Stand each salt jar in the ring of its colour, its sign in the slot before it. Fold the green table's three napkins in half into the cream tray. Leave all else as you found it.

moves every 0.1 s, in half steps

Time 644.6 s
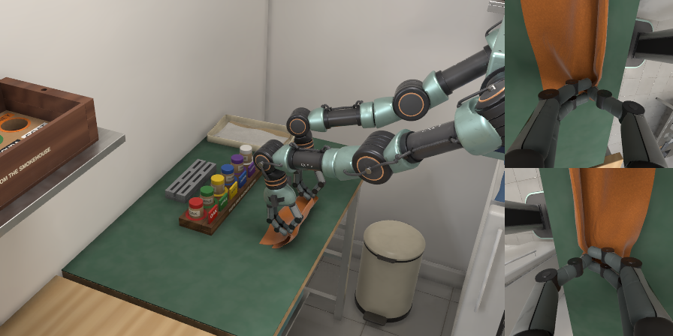C533 R548763625519597484412524540000t500496642i512507645m488505644e611679618 L528763582524597493588475460000t500507642i512496645m488494644e575678542

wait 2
L502494496
R504496499
hold
R504496499
hold
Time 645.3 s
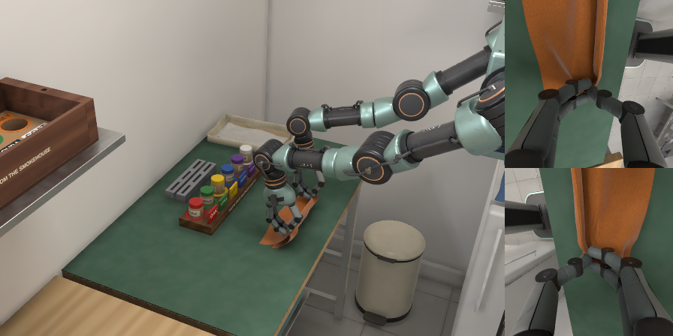C533 R548762625519597484412524540000t500496642i512507645m488505644e611679618 L528762582524597493588475460000t500507642i512496645m488494644e575678542

R506496498 L508498497
R509498496499500498500 L511500494499500498500
R514502495498500497500 L515502493498500497500
R518504494496500495500 L517504492499500496500
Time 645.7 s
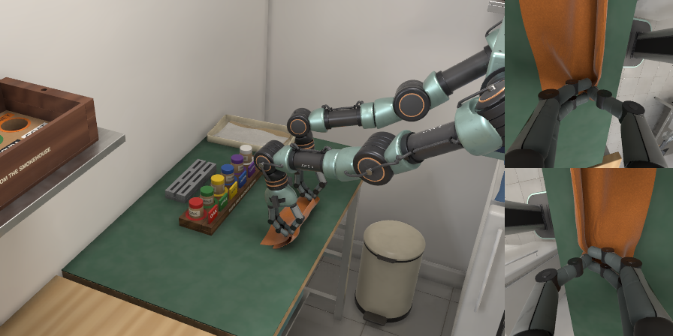C533 R549763625520596483412526540000t500496642i512507645m488505644e611679618 L530763581525596492588474460000t500507642i512496645m488494644e575679541

R521506494496500495500 L521506491499500496500
R522506493496500495500 L520508490498500494500
R522506493496500495500 L523506490498500494500
R520506493496500495500 L520504490501500494500
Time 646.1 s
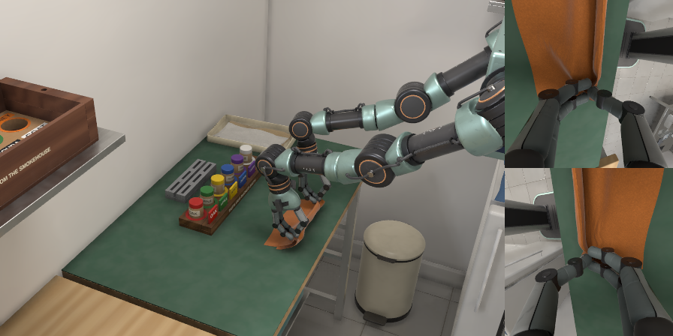C533 R553765623524595481413530539000t500496642i512507645m488505644e612680618 L533765580529595491587470460000t500507642i512496645m488494644e576680541

R521506491496500495500 L523508490500500493500
R521506491495500496500 L520506490500498493500
R521506491494500495500 L520506490498498494500
R521506491495500494500 L521506489499500496500
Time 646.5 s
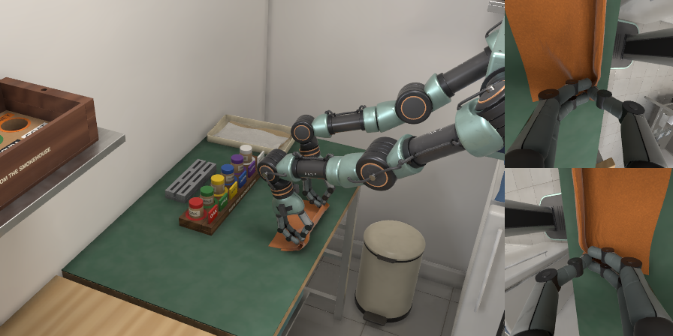C533 R557767622527593477414534538000t500496642i512507645m488505644e613681618 L537767578534594490585465461000t500507642i512496645m488494644e577681540

R520504493496500495500 L520504490499500496500
R518502494498500497500 L517504492501500494500
R514500495 L511500494
hold
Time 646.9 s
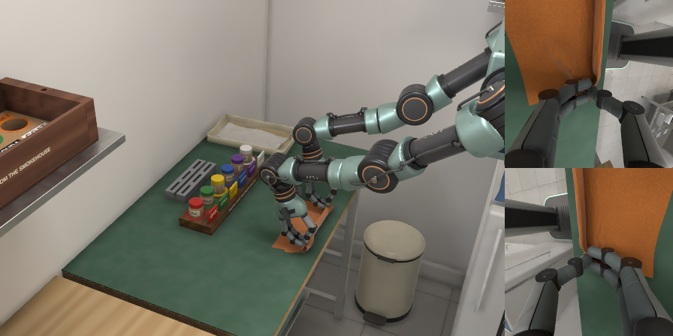C533 R559768621529592476415537538000t500496642i512507645m488505644e614682618 L539768577536593490584463461000t500507642i512496645m488494644e578682539

hold
hold
L503498498
R503494500 L503494498
R500488500502500499500 L500488500497500500500
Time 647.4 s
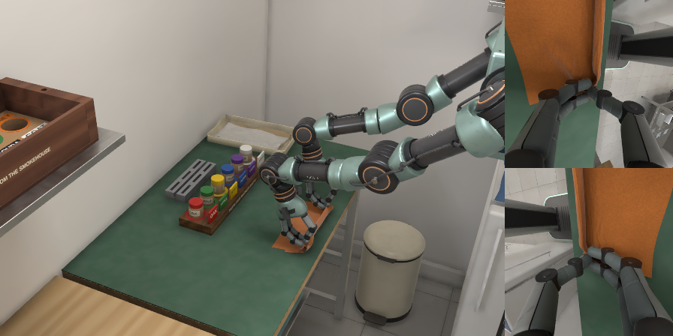C533 R559768621529593476415537538000t500496642i512507645m488505644e614682618 L539768577536593490584463461000t500507642i512496645m488494644e578683539

R497478502 L497480502
R492470503502502496500 L492470503496500501500
R491464504502502496500 L490464503496500501500
R488460504503500498500 L489460506
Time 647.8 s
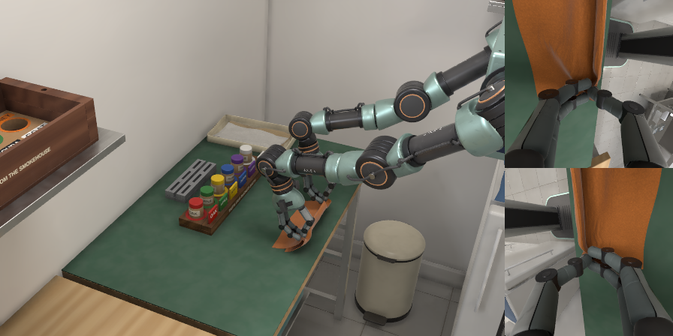C533 R557762622531592477416538539000t500496642i512507645m488505644e612680618 L537762578536592488584462462000t500507642i512496645m488494644e577681541

R489458506 L488458507497500500500
R488458507503500500500 L486458505500500500500
R488460507501502502500 L486458505501500502500
R486462505500500503500 L488462504502500503500
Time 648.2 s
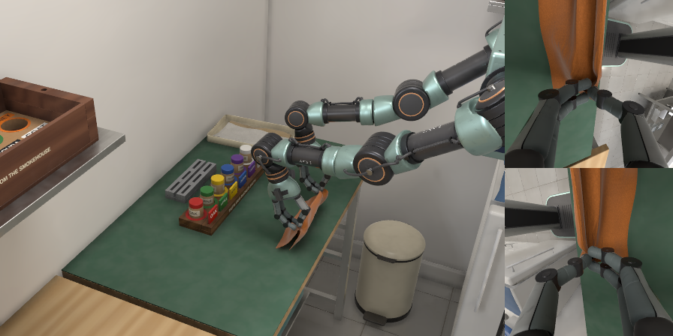C533 R553754623531593478416537540000t500496642i512507645m488505644e611679618 L534754580536593488585462462000t500507642i512496645m488494644e575679541

R486462505500500503500 L486460505504500505500
R485462507501500504500 L486462505
R485460507 L485462507502500503500
R485460507500500503500 L485460507502498503500
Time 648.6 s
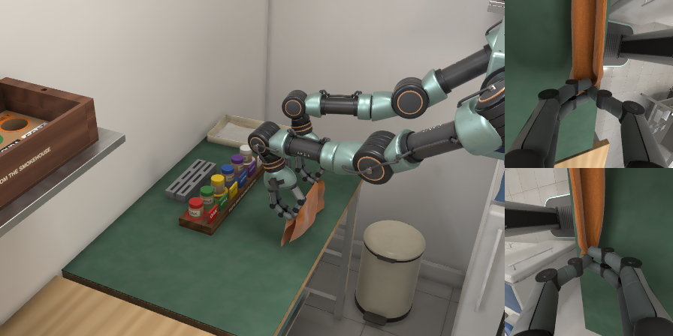C533 R549747625528593478415535540000t500496642i512507645m488505644e610677618 L530747581533594490585465461000t500507642i512496645m488494644e575678542

R485460507500502503500 L485460507505498504500
R486460508501502504500 L484460505505500504500
R486462508501500504500 L484462505504500505500
R485462507501500504500 L485460507504500505500
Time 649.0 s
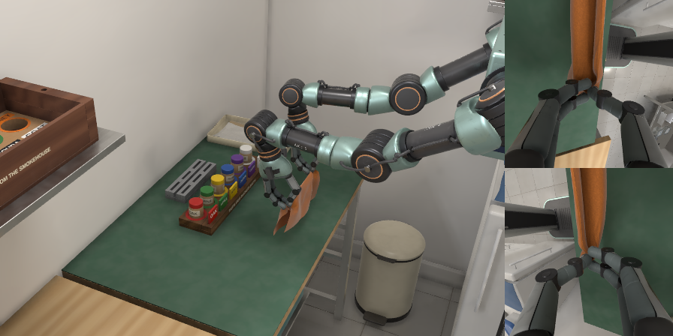C533 R546739627526594478414533540000t500496642i512507645m488505644e608675619 L526739583531595493587469461000t500507642i512496645m488494644e574677542

R485462507501500504500 L485462507504500505500
R485462507501500504500 L485462507504500505500
R485462507500500503500 L485462507
R486462508500500503500 L485462507502500503500
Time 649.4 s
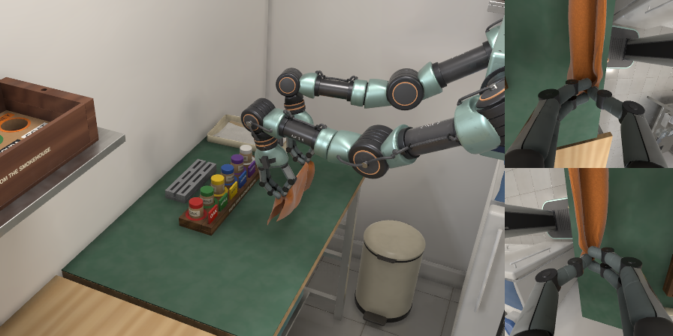C533 R542732628523595478414530541000t500496642i512507645m488505644e606672620 L522732585528596495587472460000t500507642i512496645m488494644e573675543

R486460508501500504500 L485462507504500505500
R488460507501500504500 L485460507
R486458505502500503500 L486460505501500504500
R486460505504500502500 L486460505498500504500
